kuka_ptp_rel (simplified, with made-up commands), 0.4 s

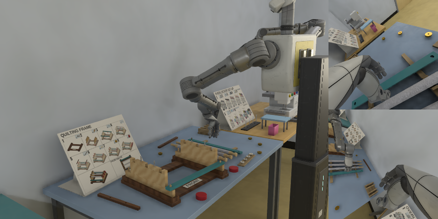R joints 63 106 -58 121 113 -49 -11, 534 -428 533, -1 0 -100, 77 64 -1, 31, tips 15 27 134, 25 74 136, 6 74 136, -11 74 131. L joints 58 27 -93 91 63 -39 -4, 529 -23 93, -2 17 -98, -6 98 18, 41, tips 14 -22 134, 25 -79 135, 7 -80 135, -11 -80 132. Torso joints 932. Base. Camera -686 1620 739, 69 -69 -22, -71 -71 -3

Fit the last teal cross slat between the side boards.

R: PTP_REL {A1 0.04, A2 -0.04, A3 0.02, A4 0.10, A5 -0.15, A6 -0.02, A7 0.21}
R: GRIP(30.6)
L: PTP_REL {A1 -1.59, A2 -4.56, A3 -1.22, A4 -7.28, A5 2.28, A6 2.63, A7 -5.45}
